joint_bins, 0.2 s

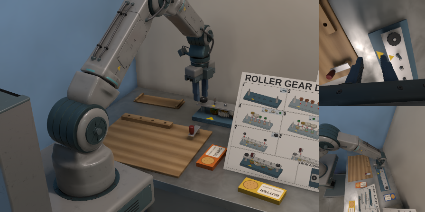R joints 1 45 5 84 -5 50 105, 657 25 113, 3 0 -100, 99 -15 3, 34. Torso joints 596. Base. Camera -538 -693 765, 72 54 -44, 58 -81 -5

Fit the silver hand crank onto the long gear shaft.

141 122 145 142 112 120 79 78 128 128 128 128
